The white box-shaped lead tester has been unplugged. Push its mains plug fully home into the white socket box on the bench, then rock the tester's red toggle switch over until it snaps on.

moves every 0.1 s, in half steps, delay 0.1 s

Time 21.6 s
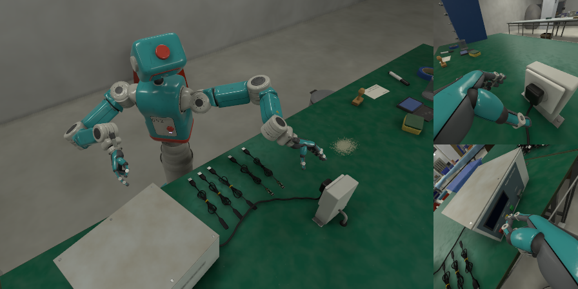C544 R440661384593525471463548421000t521552563i519572580m503527542r494525539l485525536e376669435 L574651389536568437411506455064t510508581i514430582m503430583r492429580l481431567e537629456

R529558494505502499500
R520538491
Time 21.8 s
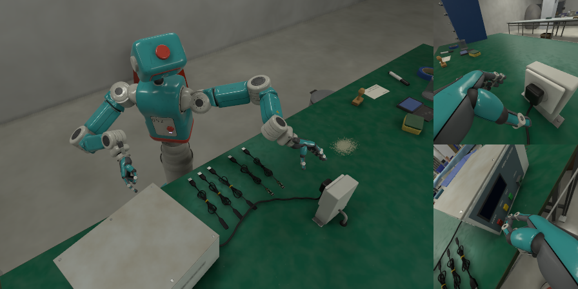C544 R443667383592525471462550422000t521552563i519572580m503527542r494525539l485525536e377671435 L574651389536568437411506455064t510508581i514430582m503430583r492429580l481431567e537629456

R509518493
hold
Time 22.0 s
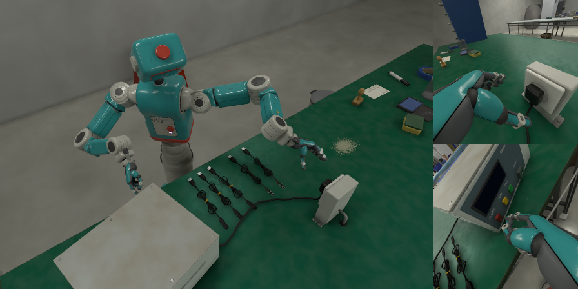C544 R445671382592525471462551423000t521552563i519572580m503527542r494525539l485525536e380674435 L574651389536568437411506455064t510508581i514430582m503430583r492429580l481431567e537629456

hold
hold
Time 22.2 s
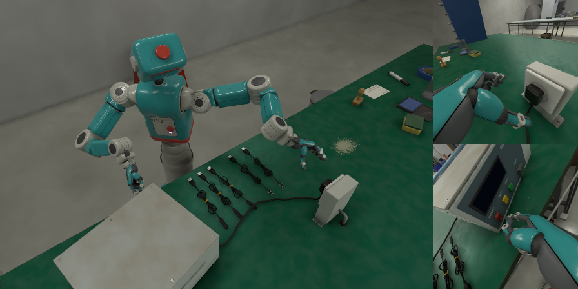C544 R445672382592525471462551423000t521552563i519572580m503527542r494525539l485525536e380674435 L574651389536568437411506455064t510508581i514430582m503430583r492429580l481431567e537629456

hold
hold
R498496503
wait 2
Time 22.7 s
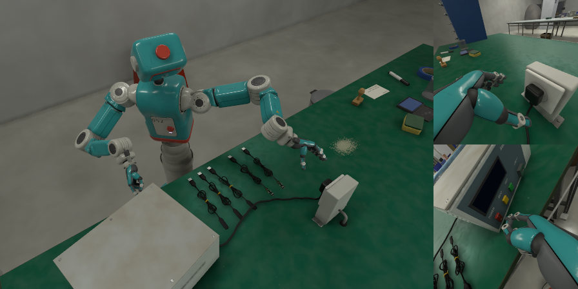C544 R445672382592525471462551423000t521552563i519572580m503527542r494525539l485525536e380674435 L574651389536568437411506455064t510508581i514430582m503430583r492429580l481431567e537629456

R499498502
R507498492
